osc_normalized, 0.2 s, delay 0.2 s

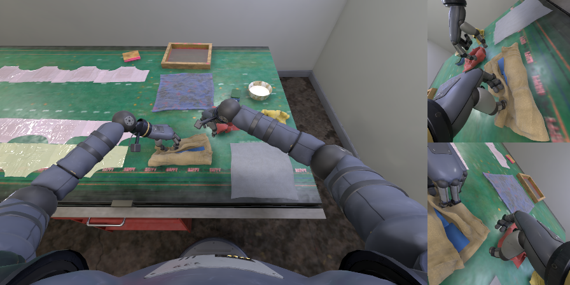R 599 17 920, 0 0 -100, 86 50 0, 46, tips 15 16 125, 24 77 125, 7 78 126, -10 40 66, -21 39 59. L 534 189 877, 1 -3 -100, -32 95 -3, 25, tips 15 -26 125, 24 -67 125, 6 -67 126, -10 -40 66, -21 -39 59. Base. Head 0 55. Camera 122 0 1504, 57 0 -82, 0 -100 0

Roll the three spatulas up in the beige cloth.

[0.000, 0.000, 0.000, 0.000, 0.000, 0.000, 0.04, 0.000, 0.000, 0.000, 0.000, 0.000, 0.000, 0.000, 0.000, 0.000, 0.000, 0.000, 0.000, 0.000, 0.000, 0.000, 0.011, 0.010, 0.076, 0.000, 0.000, 0.000, 0.05, 0.000, 0.006, 0.000, 0.000, -0.006, -0.002, 0.000, -0.006, 0.000, 0.000, 0.000, 0.000, 0.000, 0.000, 0.000, 0.000, 0.000, 0.000, 0.000, 0.000]
